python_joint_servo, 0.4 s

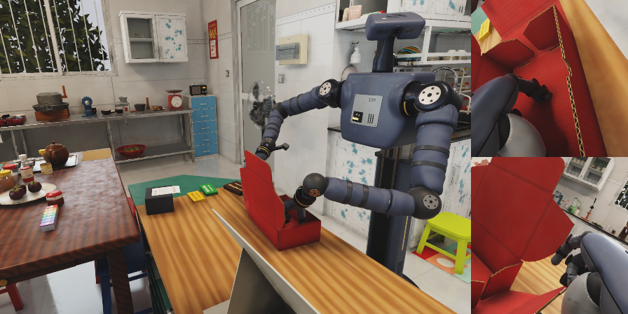R joints 28 71 -63 117 138 10 -63, 490 -199 858, 38 46 -81, 78 32 54, 43, tips 13 6 118, 15 85 118, 7 44 74, -10 40 66, -21 39 59. L joints 28 19 -38 91 56 -76 -44, 485 44 758, 0 3 -100, -16 99 3, 92, tips 15 5 124, 23 -98 126, 6 -106 125, -10 -40 66, -21 -39 59. Torso joints 679. Base. Camera 1054 769 1299, -42 -86 -29, -89 45 -3
right.servo_j([0.487, 1.239, -1.105, 2.036, 2.417, 0.183, -1.092])
right.gripper.move(0.043)
right.move_thumb(0.013, 0.006, 0.118)
right.move_index(0.015, 0.085, 0.118)
right.move_middle(0.007, 0.044, 0.074)
right.move_ring(-0.010, 0.040, 0.066)
right.move_little(-0.021, 0.039, 0.059)
left.servo_j([0.484, 0.326, -0.656, 1.590, 0.971, -1.329, -0.777])
left.gripper.move(0.092)
left.move_thumb(0.015, 0.005, 0.124)
left.move_index(0.023, -0.098, 0.126)
left.move_middle(0.006, -0.106, 0.125)
left.move_ring(-0.010, -0.040, 0.066)
left.move_little(-0.021, -0.039, 0.059)
torso.move(0.679)
base.move(0.000, 0.000, 0.000)

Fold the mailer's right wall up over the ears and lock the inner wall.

right.servo_j([0.442, 1.216, -1.013, 1.994, 2.373, 0.046, -1.045])
right.gripper.move(0.040)
right.move_thumb(0.016, 0.009, 0.117)
right.move_middle(0.007, 0.044, 0.075)
right.move_little(-0.022, 0.039, 0.059)
left.servo_j([0.491, 0.321, -0.670, 1.571, 0.956, -1.343, -0.771])
left.gripper.move(0.076)
left.move_index(0.023, -0.099, 0.126)
left.move_middle(0.006, -0.094, 0.127)
left.move_ring(-0.010, -0.041, 0.065)
left.move_little(-0.021, -0.040, 0.059)
